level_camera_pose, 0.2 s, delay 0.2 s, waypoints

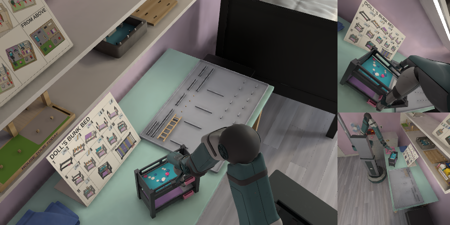R 13 1256 804, 0 100 7, -51 -6 86, 72, tips 16 -12 123, 15 106 124, 6 44 75. Base. Camera 1508, -1 75 66, 100 1 0
R503814451500600507449494586072t500500500i500500500m500500500 B500500500

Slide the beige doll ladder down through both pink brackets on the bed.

Ri500500501 B472500507
